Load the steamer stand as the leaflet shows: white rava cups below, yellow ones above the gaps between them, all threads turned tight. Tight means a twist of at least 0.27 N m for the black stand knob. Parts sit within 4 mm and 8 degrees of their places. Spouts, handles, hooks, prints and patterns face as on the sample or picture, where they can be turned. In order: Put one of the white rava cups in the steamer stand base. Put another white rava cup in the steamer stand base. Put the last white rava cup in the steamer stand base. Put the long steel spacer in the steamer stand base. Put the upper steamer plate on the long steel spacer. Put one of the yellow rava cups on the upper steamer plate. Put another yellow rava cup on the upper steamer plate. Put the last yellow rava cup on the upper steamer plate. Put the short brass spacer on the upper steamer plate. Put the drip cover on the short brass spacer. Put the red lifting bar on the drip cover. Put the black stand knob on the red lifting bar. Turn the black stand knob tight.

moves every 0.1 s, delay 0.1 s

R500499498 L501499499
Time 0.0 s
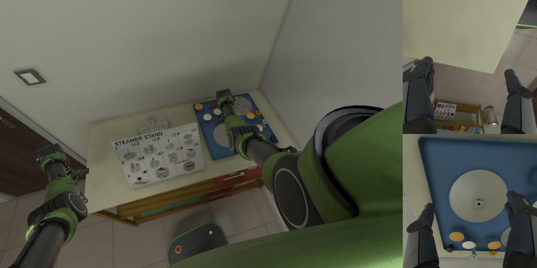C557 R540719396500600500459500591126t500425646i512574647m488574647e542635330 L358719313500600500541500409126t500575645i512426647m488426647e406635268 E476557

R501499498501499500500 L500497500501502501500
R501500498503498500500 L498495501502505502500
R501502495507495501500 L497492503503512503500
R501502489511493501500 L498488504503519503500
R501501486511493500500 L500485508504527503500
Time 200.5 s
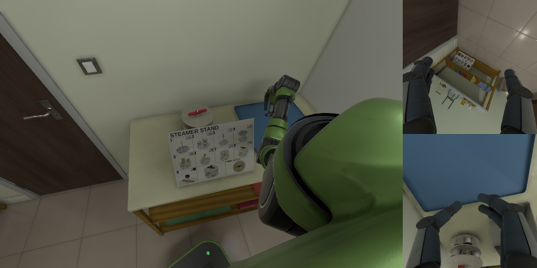C552 R603670428500600500507500400029t500477645i512522646m488523646e571627332 L313672257448581525531546417126t500575645i512426647m488426647e412647227 E467551

R541512495500504499500
R527511497
R513508498
hold
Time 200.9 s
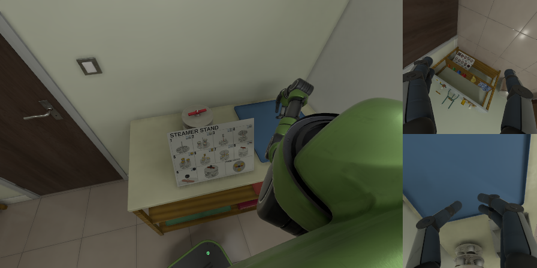C552 R616674427500600500503500400029t500477645i512522646m488523646e576624333 L313672257447581525531546417126t500575645i512426647m488426647e412647227 E467551

hold
hold
R500499498
hold
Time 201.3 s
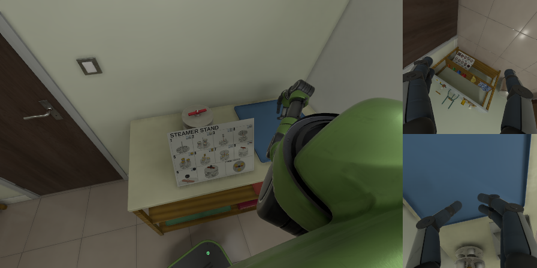C552 R617675427501600500503500400029t500477645i512522646m488523646e576624333 L313672257448581525531546417126t500575645i512426647m488426647e412647227 E467551

hold
hold
hold
R499498499
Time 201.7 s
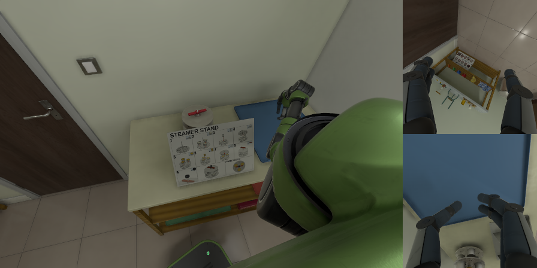C552 R617675427501600500503500400029t500477645i512522646m488523646e576624333 L313672257447581525531546417126t500575645i512426647m488426647e412647227 E467551

hold
hold
B502498496
B507494484
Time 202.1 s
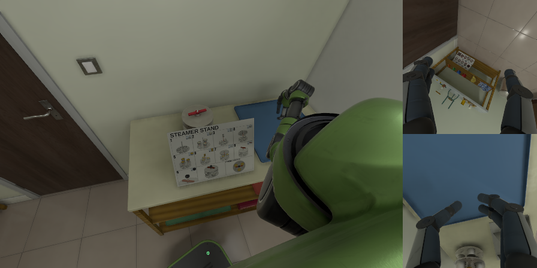C552 R617675427501600500503500400029t500477645i512522646m488523646e576624333 L313672257448581525531546417126t500575645i512426647m488426647e412647227 E467551

R500500499 B514488467
B520482450
B525477439
R503503502500500501500 B527474434
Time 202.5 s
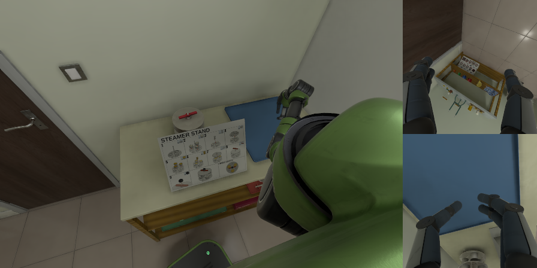C551 R618675429501600500502500400029t500477645i512522646m488523646e577625337 L313673263448581526530546417126t500575645i512426647m488426647e412648233 E467551

B528474433
B525477437
R501497496 B521481447
B515486462
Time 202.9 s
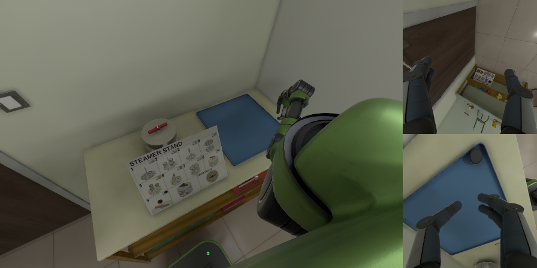C552 R622680425500600500499500400029t500477645i512522646m488523646e580629331 L313676267448581527528545415126t500575645i512426647m488426647e411651234 E467551

B508492479
hold
hold
hold
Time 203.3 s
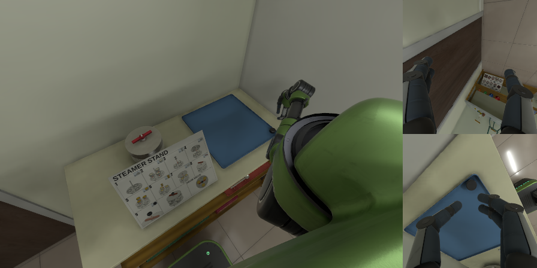C551 R611676425500600500502500400029t500477645i512522646m488523646e570626330 L306674257448581525531546416126t500575645i512426647m488426647e405648225 E467551

hold
hold
hold
hold
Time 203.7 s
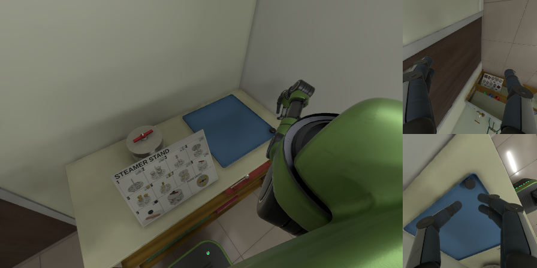C552 R612678427500600500504500400029t500477645i512522646m488523646e573628334 L310675255447581525532546417126t500575645i512426647m488426647e410650226 E467551

hold
hold
hold
R499504499e500504501 L500505499e499505501
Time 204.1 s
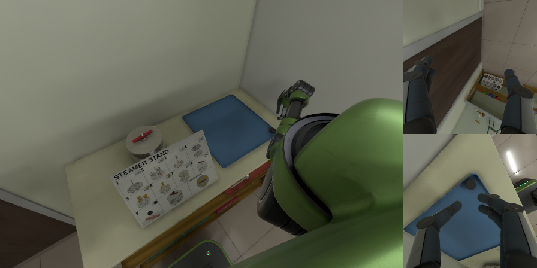C551 R611676426500600500502500400029t500477645i512522646m488523646e570626332 L307674259448581525530546416126t500575645i512426647m488426647e406648227 E467551

R500512499e500512501 L500513500e499513501
R500520499e500520501 L500520500e499520501
R500521499e500523501 L500522499e499523501
R500517499e500518501 L500517498e499518501
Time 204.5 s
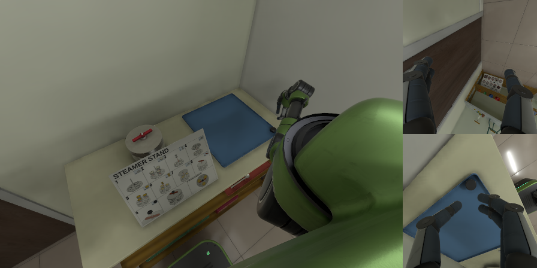C551 R612677428500600500503500400029t500477645i512522646m488523646e572626335 L309674258447581525531546417126t500575645i512426647m488426647e409648228 E467551

L500510498
hold
hold
hold
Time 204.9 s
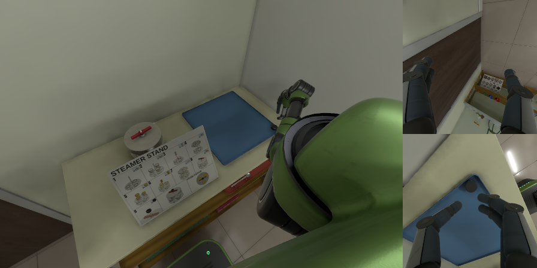C551 R615677432500600500503500400029t500477645i512522646m488523646e575627338 L312674262447581525531546417126t500575645i512426647m488426647e411649231 E467551

R500505499500499500500t500494500i500505500m500505500
R501512499500498500500t500487500i500513500m500513500
R502522499500497500500
R503531498500495500500
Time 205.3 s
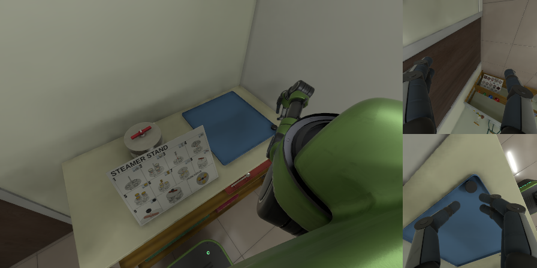C551 R615678432500600500504500400039t500471645i512527646m488528646e575626338 L312674262447581525531546417126t500575645i512426647m488426647e411649231 E467551

R502536497500495500500
R502536496500495500500
R501530496
R501521496501498500500
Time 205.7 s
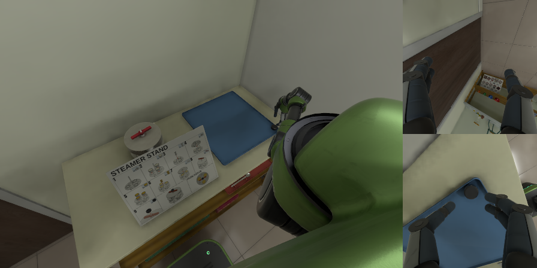C551 R616690432500600499509499400054t500464645i512535646m488536646e576625339 L312674262447581525531546417126t500575645i512426647m488426647e411649231 E467551

R501512497
hold
hold
hold
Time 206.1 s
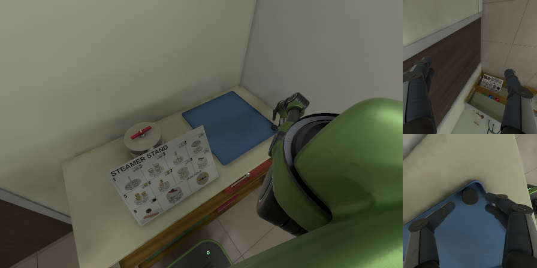C551 R616695431500600500511500401054t500464645i512535646m488536646e577625339 L312674262447581525531546417126t500575645i512426647m488426647e411649231 E467551

hold
R499502499498495500500t500504500i500495500m500495500
R499506500496491499500
R500510501495490499500t500504500i500495500
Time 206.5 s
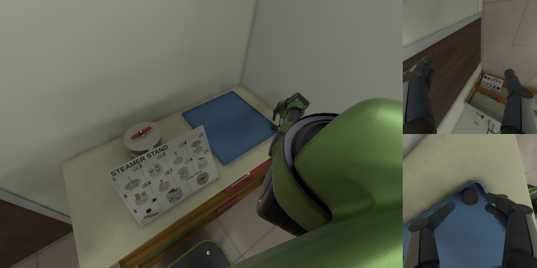C551 R616695431500600499513499401051t500466645i512533646m488534646e577623340 L312674262447581525531546417126t500575645i512426647m488426647e411649231 E467551

R500513500496492499500t500504500i500495500m500496500
R500512499498495500500t500504500i500495500m500496500
R499510498499497500500t500504500i500495500m500496500
R499506498t500504500i500495500m500496500
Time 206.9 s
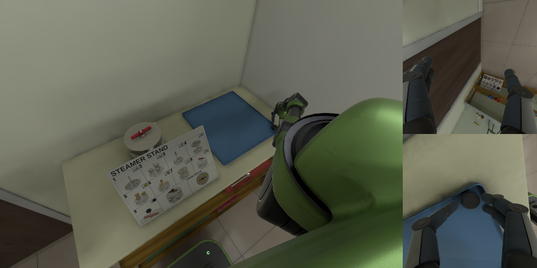C551 R616699431501600495521495402041t500470645i512527646m488529646e580615345 L312674262447581525531546417126t500575645i512426647m488426647e411649231 E467551

Rt500504500i500496500m500496500
Rt500504500i500496500m500496500
Rt500504500i500496500m500496500
Rt500499500i500501500m500496500
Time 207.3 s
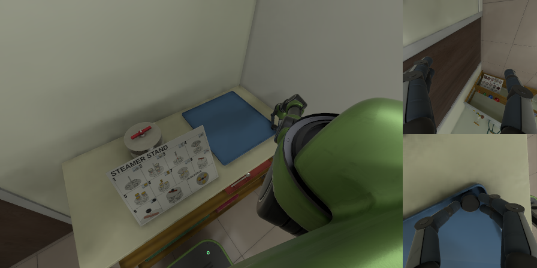C551 R616701431501600495522495403032t500475645i512523646m488524646e580614346 L312674262447581525531546417126t500575645i512426647m488426647e411649231 E467551

R500499498t500499500i500499500m500501500
Rt500503499i500497499m500499499
Rt500508498i500494499m500497499
Rt500507499i500496499
